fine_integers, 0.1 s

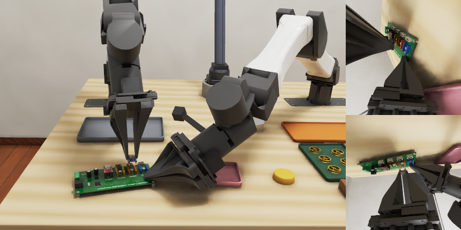R 454 -254 49, 60 12 -79, -20 98 -1, 14. L 480 -219 19, 23 -81 -54, -12 53 -84, 1. Camera 1031 -228 361, -92 8 -38, 8 100 2
45448,-25358,4875,-2469,24736,772,1418,47953,-21907,1862,-3217,26143,-14210,119

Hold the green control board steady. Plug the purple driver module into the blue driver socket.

45404,-25363,4869,-2470,24759,772,972,47951,-21903,1861,-3216,26145,-14213,210
